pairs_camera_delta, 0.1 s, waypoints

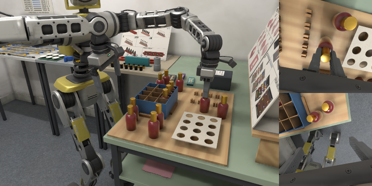R -110 -45 783, 12 81 58, -44 57 -70, 110. L 278 1 893, 2 91 42, -40 39 -83, 21. Base. Camera 478, -3 -91 -42

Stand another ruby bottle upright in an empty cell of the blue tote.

R: position x=+1 y=+4 z=-5 rotation rx=-6.6 ry=-3.2 rz=+1.7 | L: position x=+0 y=+1 z=+0 rotation rx=-0.1 ry=-0.6 rz=-0.4 grip=-21 | base forward=+0 left=+0 turn_left=+0.0
